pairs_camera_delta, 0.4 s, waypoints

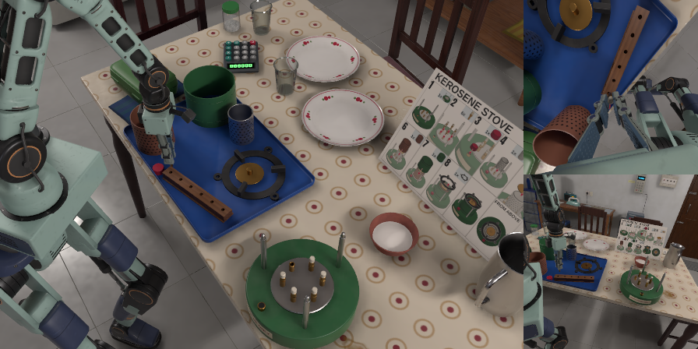R -246 -52 1480, 3 64 76, -7 76 -64, 11. Base. Camera 1958, -2 -65 -76

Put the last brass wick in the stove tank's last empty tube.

position x=+87 y=+20 z=-119 rotation rx=-0.1 ry=+0.0 rz=+0.1 grip=-5 | base forward=+0 left=+0 turn_left=+0.0
